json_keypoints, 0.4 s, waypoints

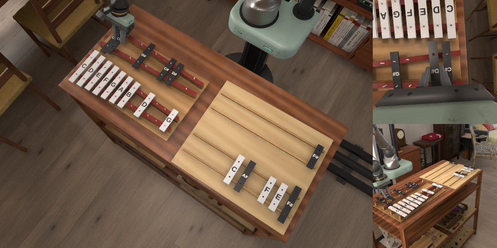R 490 -385 937, 34 1 -94, 3 -100 0, 22. Base. Camera 904 278 1942, -26 -21 -94, -59 81 -2
{"arm": {"points": [449.4, -385.7, 1049.5, 489.4, -364.0, 936.5, 490.5, -405.9, 936.7]}, "base": [0.0, 0.0, 0.000]}

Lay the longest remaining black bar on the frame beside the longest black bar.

{"arm": {"points": [448.0, -384.6, 1046.7, 488.0, -367.4, 933.7, 488.9, -400.3, 933.8]}, "base": [0.0, -0.1, 0.000]}
